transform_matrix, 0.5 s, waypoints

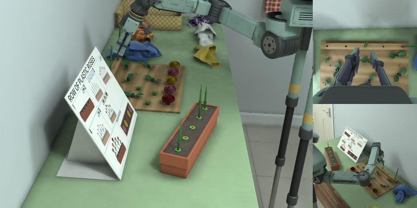R 858 -88 161, 42 -1 -91, -3 -100 0, 30. Base. Camera 603 1711 806, 5 -89 -44, -100 -7 3
matrix: 0.907 -0.031 0.419 0.858 -0.029 -1.000 -0.012 -0.088 0.419 -0.001 -0.908 0.161; gripper: 0.030
base: 0.000 0.000 0.000

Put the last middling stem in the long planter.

matrix: 0.907 -0.032 0.421 0.899 -0.029 -1.000 -0.013 -0.089 0.421 -0.001 -0.907 0.130
